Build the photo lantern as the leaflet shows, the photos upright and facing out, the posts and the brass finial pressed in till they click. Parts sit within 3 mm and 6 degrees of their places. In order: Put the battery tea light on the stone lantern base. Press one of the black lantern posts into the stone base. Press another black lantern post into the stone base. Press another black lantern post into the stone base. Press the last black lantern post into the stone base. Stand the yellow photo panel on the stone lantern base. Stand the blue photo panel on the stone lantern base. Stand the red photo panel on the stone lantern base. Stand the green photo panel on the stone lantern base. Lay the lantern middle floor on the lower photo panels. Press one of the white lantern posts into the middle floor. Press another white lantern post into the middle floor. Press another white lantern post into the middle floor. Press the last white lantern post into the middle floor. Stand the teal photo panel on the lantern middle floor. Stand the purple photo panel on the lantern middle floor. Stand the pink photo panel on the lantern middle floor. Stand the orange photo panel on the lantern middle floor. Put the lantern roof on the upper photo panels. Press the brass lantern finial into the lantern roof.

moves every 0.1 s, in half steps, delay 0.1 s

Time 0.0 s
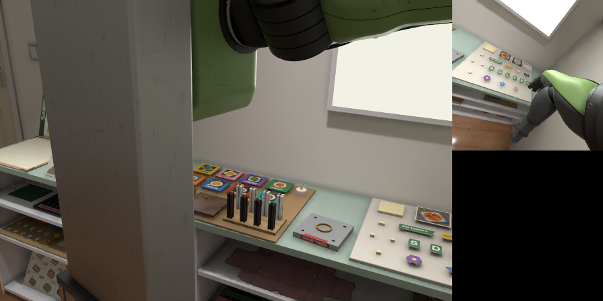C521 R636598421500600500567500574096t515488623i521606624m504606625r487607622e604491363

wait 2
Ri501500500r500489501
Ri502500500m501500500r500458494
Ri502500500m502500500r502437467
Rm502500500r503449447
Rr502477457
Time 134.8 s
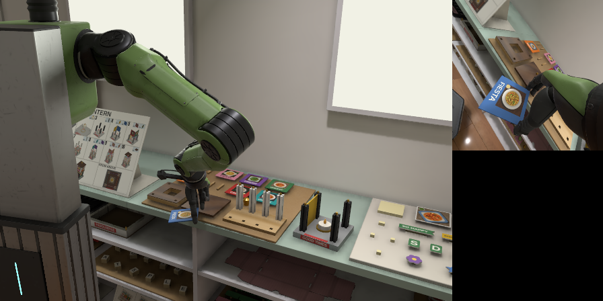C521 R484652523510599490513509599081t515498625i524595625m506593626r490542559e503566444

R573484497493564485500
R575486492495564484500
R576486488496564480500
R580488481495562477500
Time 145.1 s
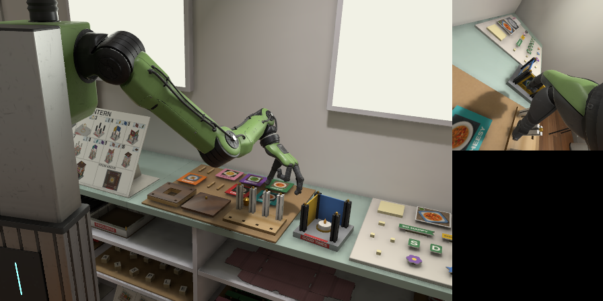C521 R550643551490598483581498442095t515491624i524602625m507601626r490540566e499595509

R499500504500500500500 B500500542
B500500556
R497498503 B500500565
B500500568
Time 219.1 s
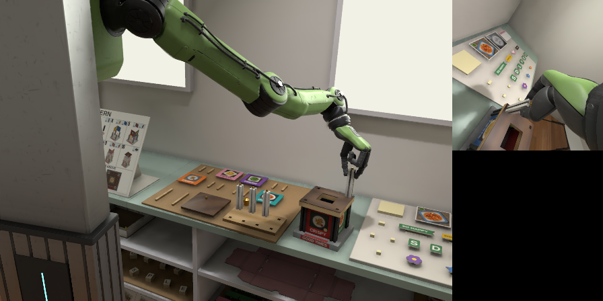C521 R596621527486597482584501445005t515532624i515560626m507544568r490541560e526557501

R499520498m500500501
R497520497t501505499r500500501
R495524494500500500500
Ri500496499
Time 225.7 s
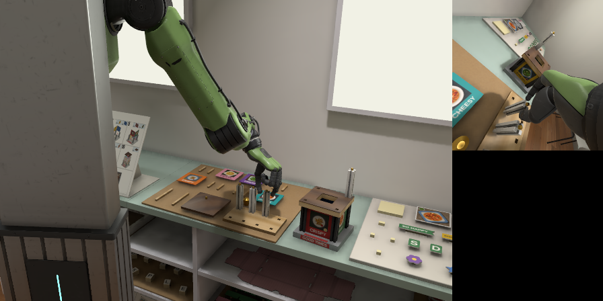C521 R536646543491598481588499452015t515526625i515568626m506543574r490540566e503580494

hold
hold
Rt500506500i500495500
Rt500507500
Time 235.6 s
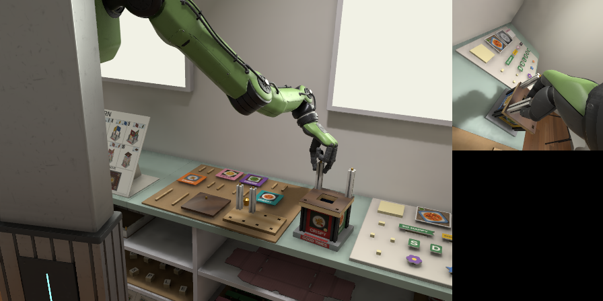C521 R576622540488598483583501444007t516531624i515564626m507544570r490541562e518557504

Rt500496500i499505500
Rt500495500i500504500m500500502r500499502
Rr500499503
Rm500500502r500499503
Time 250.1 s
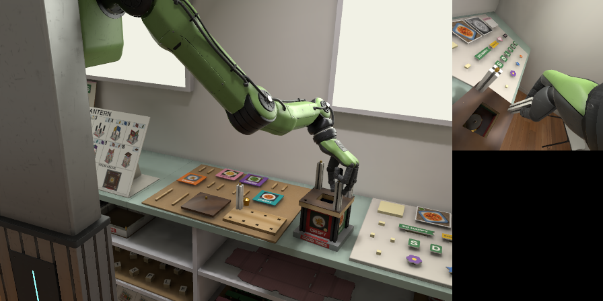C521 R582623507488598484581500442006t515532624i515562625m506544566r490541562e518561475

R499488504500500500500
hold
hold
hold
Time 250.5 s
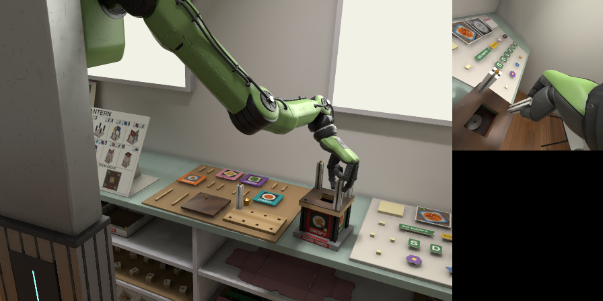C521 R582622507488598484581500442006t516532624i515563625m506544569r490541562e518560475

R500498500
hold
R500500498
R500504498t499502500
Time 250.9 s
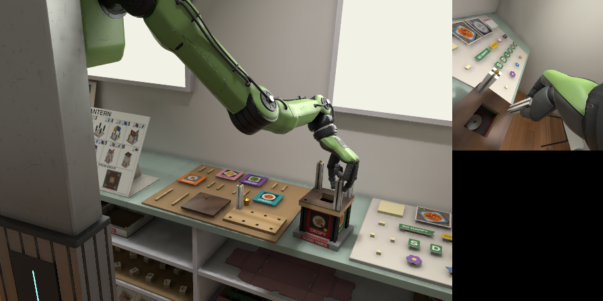C521 R582622507488598484581500442006t516532624i515563625m506544569r490541562e518560475

Rt500501500i500499500
Rt500499500i500501500
R498500500t500498500i500502500
Rt500496500i500504500
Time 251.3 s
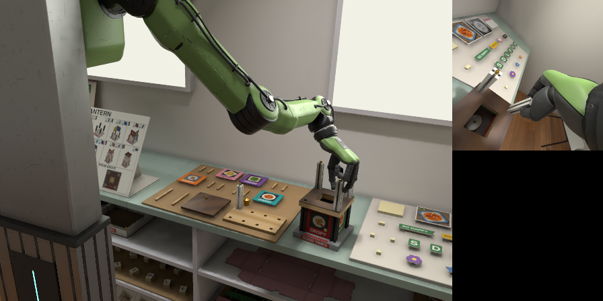C521 R582622507488598484581500442007t515531624i515564625m506544570r490541562e518560475

Rt500496500i500504500
Rt500496500m500500501r500500502
Rt500497500m500500502r500499503
R500496500m500499503r500499503
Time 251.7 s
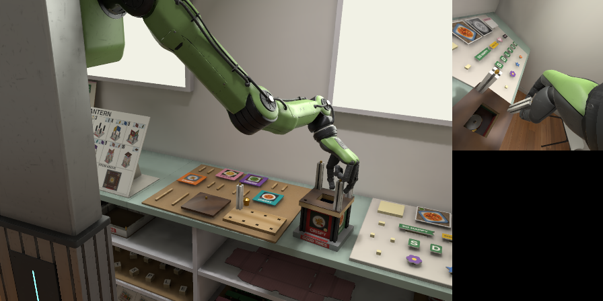C521 R582622507488598484581500442014t515527624i516567625m506544571r490541563e518560475

R500480500498500500500m500500503r500500502
R498462500496500497500t500499500
R495456495494504497500r500500501
R485462490494508497500m500500501
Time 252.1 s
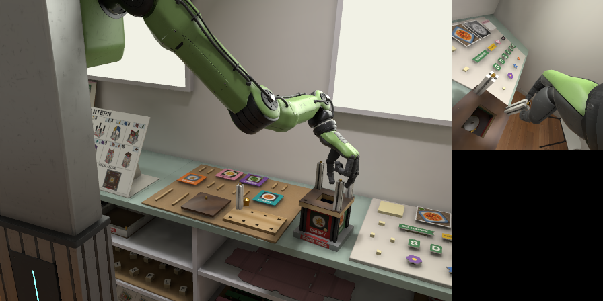C521 R582616506490598481580497441015t515526624i515568625m506544573r490541565e519559473

R464482481494514497500
R441504473494520497500
R421530472496524497500
R408548476500522498500
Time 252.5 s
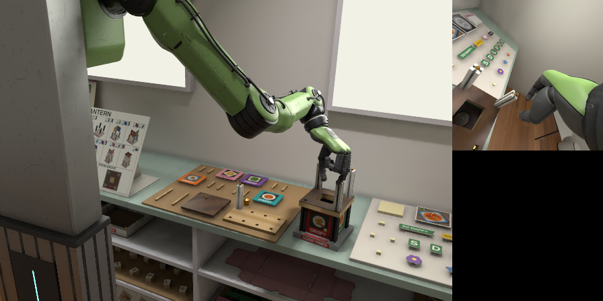C521 R570616501490597479572493431015t515526624i515568625m506544574r490540566e516562468

R408560482504518501500
R415560487506516501500
R432550492506512501500
R452534495504508501500
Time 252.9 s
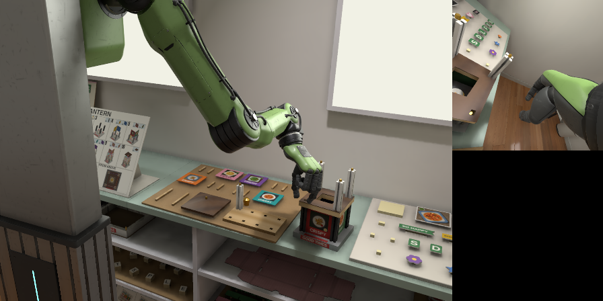C521 R554627498488598483564495423015t515526624i515568625m506544574r490540566e508567463

R476518498
R492508501
R500502502500500500500
hold
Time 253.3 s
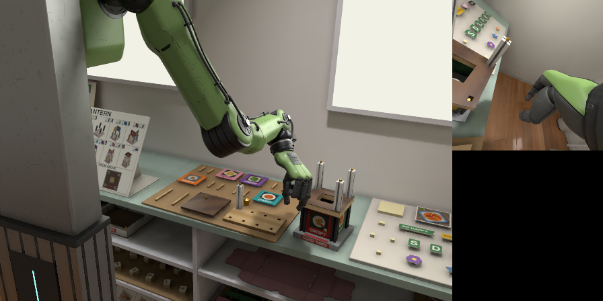C521 R549631498487598485562496421015t515526624i515568625m506544574r490540566e504570461

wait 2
B500500503
B500500513
B500500529
R499500504500500500500 B500500544
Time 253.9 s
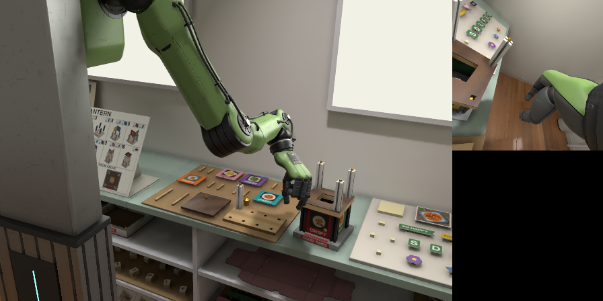C521 R549631501488598485564496423015t515526624i515568625m506544574r490540566e504570465

B500500556
B500500564
B500500570
R500498500 B500500573
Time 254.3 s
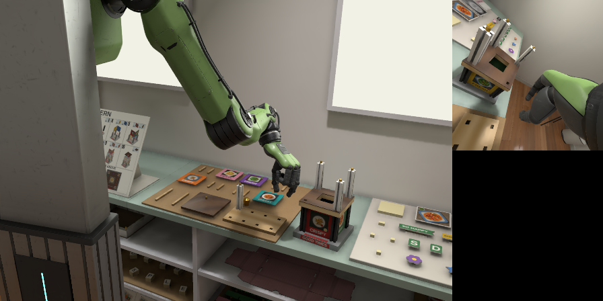C521 R543631524490598483576497435015t515526624i515568625m506544574r490540566e504570482

B500500574
B500500570
B500500563
R498500499 B500500553
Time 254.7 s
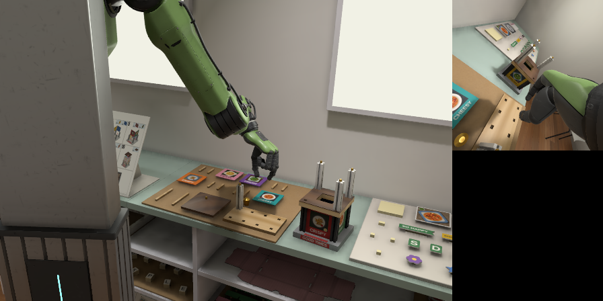C521 R529630550494598482588497452015t515526624i515568625m506544574r490540566e501570500

B500500541
R500500497 B500500526
B500500511
R501500498
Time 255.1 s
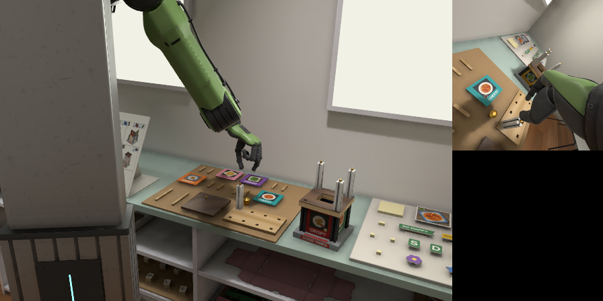C521 R521630561496598481593496462015t515526624i515568625m506544574r490540566e499570507

hold
hold
hold
hold
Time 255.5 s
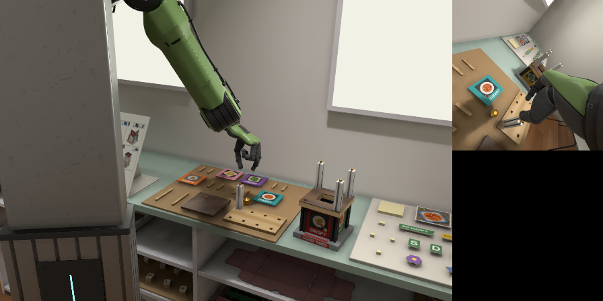C521 R521630561496598481593496462015t515526624i515568625m506544574r490540566e499570507

R490512487500504500500
R480526474499510502500
R473536466499514502500
R472542468499514502500
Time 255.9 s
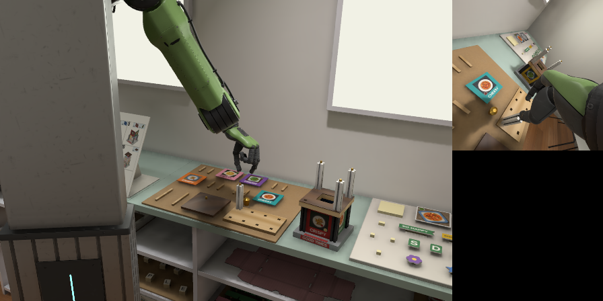C521 R518634558495598481591497458015t515526624i515568625m506544574r490540566e496571505

R483548479499508504500
R493548492501504506500
R500540500
R500530500502500504500
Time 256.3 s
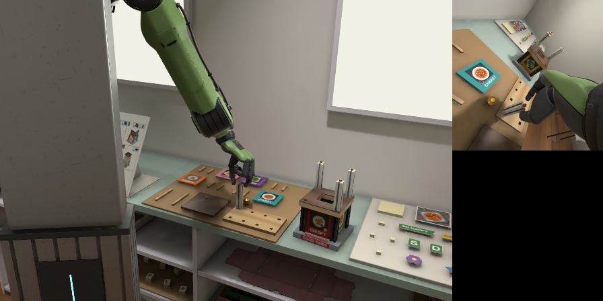C521 R515644554491598481588499453015t515526624i515568625m506544574r490540566e493573505

R500516500502500501500
hold
hold
Rt500504500i500496500
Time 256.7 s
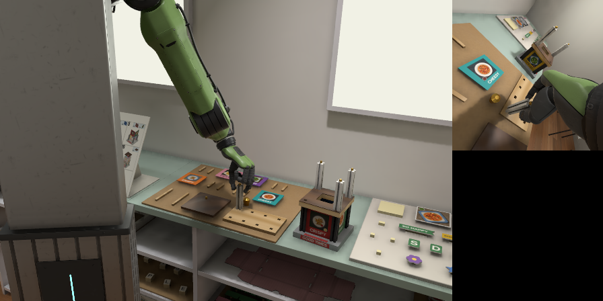C521 R515647554490598482588500453015t515526624i515568625m506544574r490540566e492573505

R500500500t500505500i500495500
Rt500505500i500495500
Rt500504500i500495500
Rt500504500i500495500
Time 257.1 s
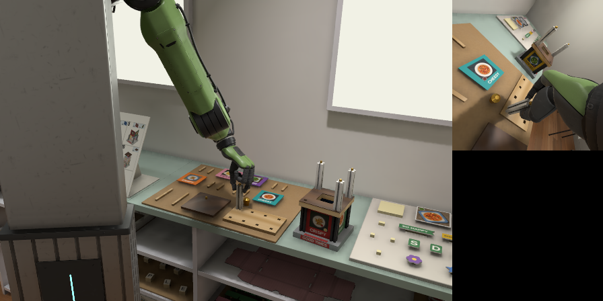C521 R515647554490598482588500453008t515530624i516563626m506544574r490540566e492573505

Rt500504500i500494500
Rt500503499i500496499
Rt501505498i501495498m500500497r500500498
Rr500500497
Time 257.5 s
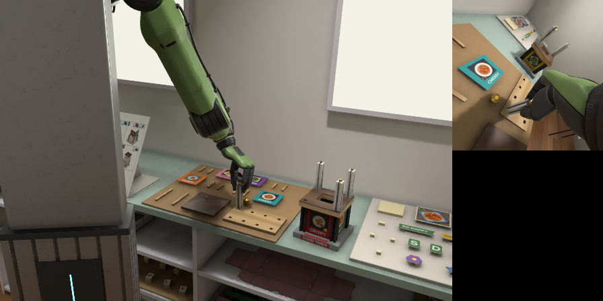C521 R515647554490598482588500453006t515531625i515561626m506544574r490540566e492573505

Rt500508498i501493498m500500497
Rm500500497r500500497
hold
Rm500500497r500501498
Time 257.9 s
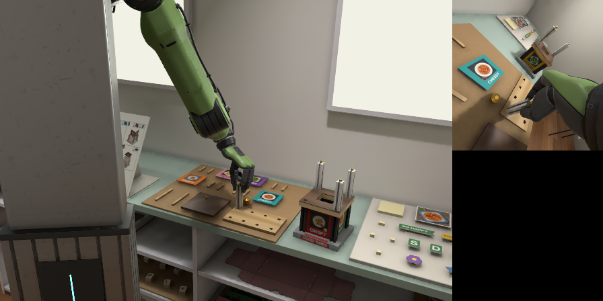C521 R515647554490598482588500453005t515532624i515561626m506544570r490540562e492573505

R500496500
R499482502498500499500
R499464502500496497500
R506458499500482500500
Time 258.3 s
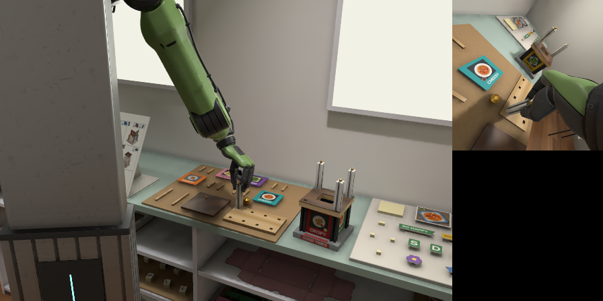C521 R515644554491598481588499453005t515532624i515561626m506544568r490541561e493573504

R515460497500466503500
R524462498500452503500
R527464498502444501500
R528464499503440500500
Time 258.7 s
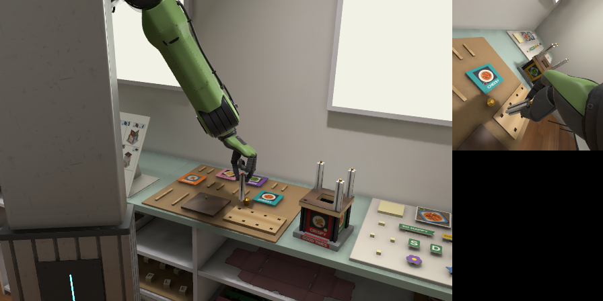C521 R518637554494598480596500474005t515532624i515561626m506544568r490541561e499570498

R527466498501440498500
R526466500501440496500
R527468501502440494500
R527468501502438494500
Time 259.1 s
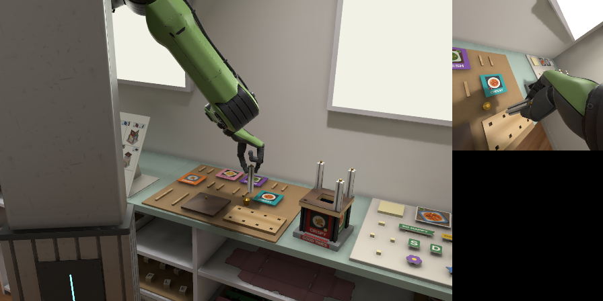C521 R525628554506598481597499524005t515532624i515561626m506544568r490541561e513558485

R526466502501440493500
R526466505501440493500
R528466509501440493500
R530464513496440495500
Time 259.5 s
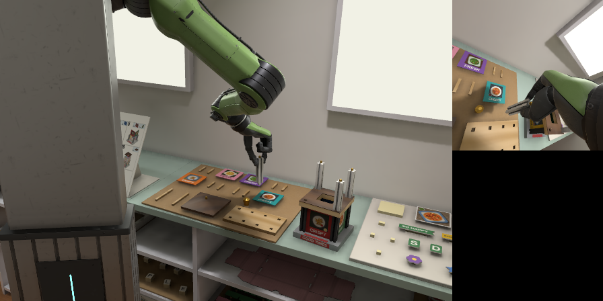C521 R532621555519597487577494564005t515532624i515561626m506544568r490541561e528539482

R529464518494444495500t502507499r500500499
R528470522490450497500
R524478524487460497500
R516486522487472497500
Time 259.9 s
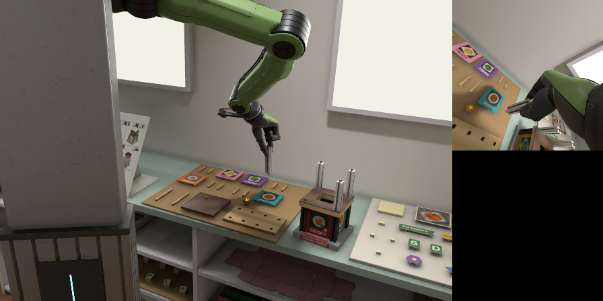C521 R539614559526596491545496589005t516532625i515560626m506544568r490541560e539512499

R509490517490482497500
R507494508494490498500
hold
hold
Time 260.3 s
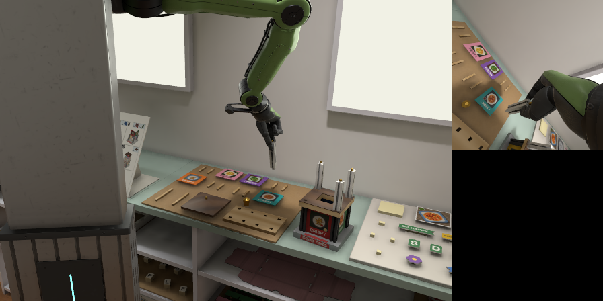C521 R540612562529595488534501594005t516532625i515560626m506544568r490541560e540504509

hold
hold
R499500502 B500500490
B500500474
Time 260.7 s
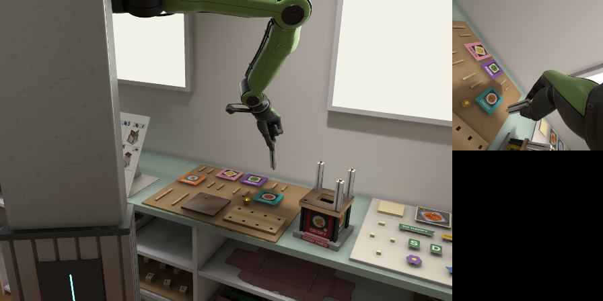C521 R541612562529595488534501594005t516532625i515560626m506544568r490541560e540504508

R501500498 B500500455
Rt499507498 B500500442
R502502497e501500506 B500500435
R499500497 B500500437
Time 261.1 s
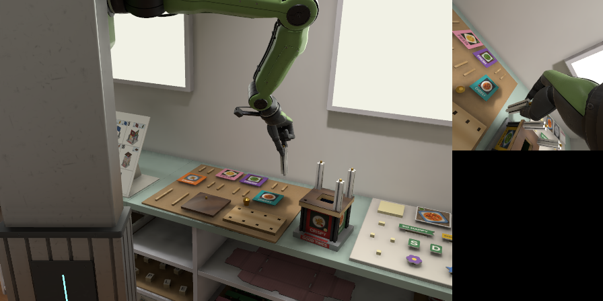C521 R552612544527595484547501588005t515532625i515561626m506544568r490541560e543504489

Re501500503 B500500444
Re501496507 B500500457
Re503496514 B500500475
R499500504e503496514
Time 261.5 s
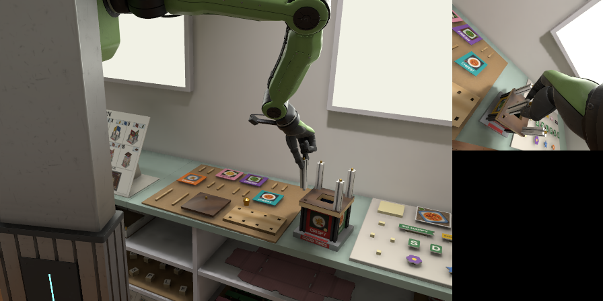C521 R560612522524595481560501580005t514532625i515561626m506544568r490541560e544505470

hold
R499500504498500499500
hold
hold
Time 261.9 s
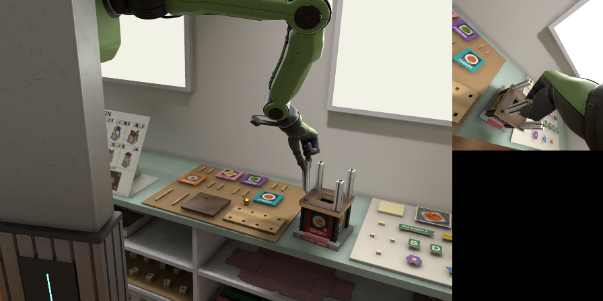C521 R560612522525595480560501580005t514532625i515561626m506544568r490541560e544503473

hold
Rt502507498
hold
hold
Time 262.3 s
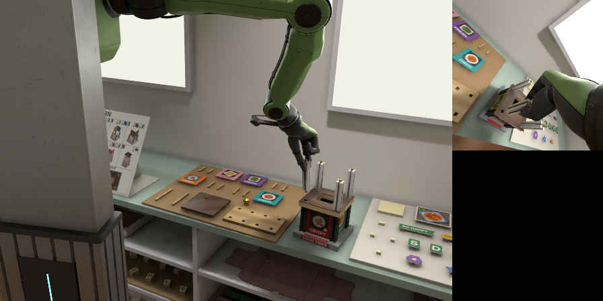C521 R560612522525595480560501580005t515532625i515561626m506544568r490541560e544503473

R502504501501500503500
R507510498503498508500
R510516497505496510500
R508518495506496511500
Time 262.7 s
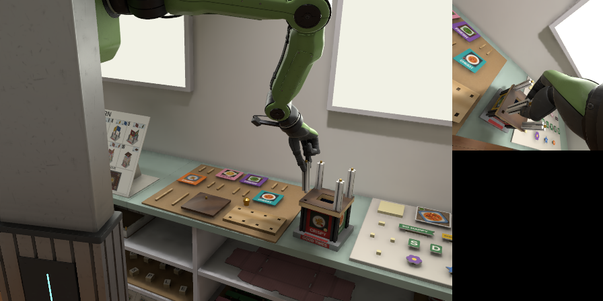C521 R561614522521596481559502580005t516532625i515561626m506544568r490541560e544505470

R507518494506496507500
R501514496505496504500
hold
R500502500502500501500
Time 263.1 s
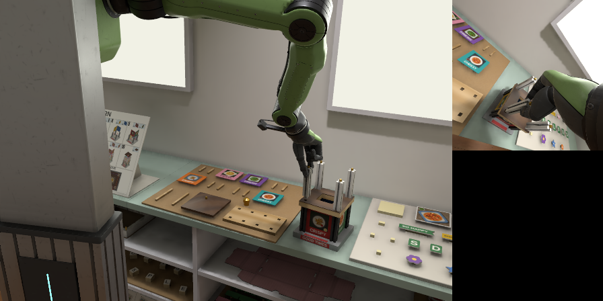C521 R562617521517597485557503582005t516532625i515561626m506544568r490541560e542510464

hold
hold
R498502499
R498504499
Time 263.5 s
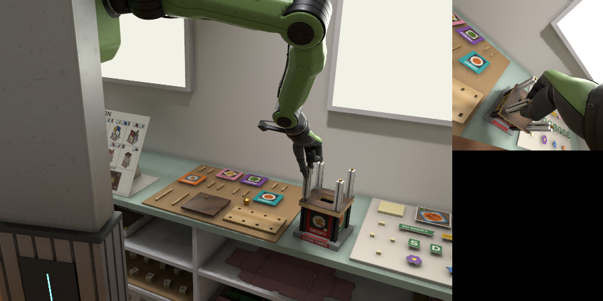C521 R562618521517598486557502582005t516532625i515561626m506544568r490541560e541511463

hold
R500502500500500500500
Rt499507498
hold
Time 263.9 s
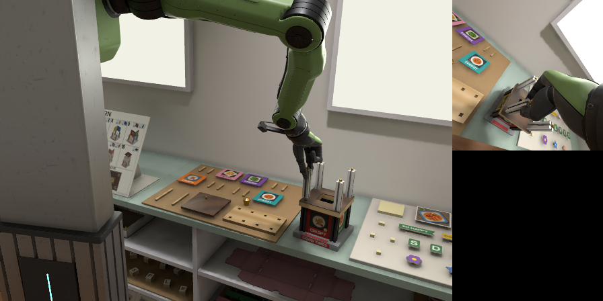C521 R562618521517598486557502582005t516532625i515561626m506544568r490541560e541512461

hold
R500500500500498500500
R500502500
R500504500502498501500
